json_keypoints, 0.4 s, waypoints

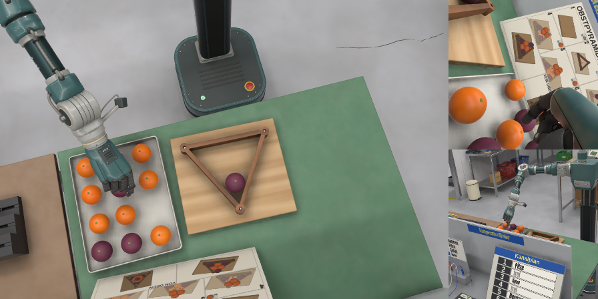R 582 -409 96, 34 -26 -90, 83 54 16, 39, tips 15 10 124, 15 84 125, 6 43 74, -10 40 66, -21 39 60. Base. Camera 813 -193 1100, -24 6 -97, 25 97 0
{"arm": {"points": [541.1, -378.1, 204.3, 557.6, -425.2, 91.2, 606.4, -393.3, 100.5], "thumb": [15.3, 9.6, 123.9], "index": [15.2, 84.1, 125.2], "middle": [6.4, 43.3, 74.2], "ring": [-9.6, 40.2, 65.6], "little": [-21.4, 38.9, 59.6]}, "base": [0.0, 0.0, 0.000]}

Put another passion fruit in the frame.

{"arm": {"points": [540.3, -387.2, 194.3, 556.4, -435.1, 81.5, 605.1, -403.2, 90.3], "thumb": [15.2, 9.7, 123.9], "index": [15.3, 84.7, 125.1], "middle": [6.4, 43.3, 74.3], "ring": [-9.6, 40.2, 65.4], "little": [-21.2, 38.9, 59.7]}, "base": [0.0, 0.1, 0.000]}
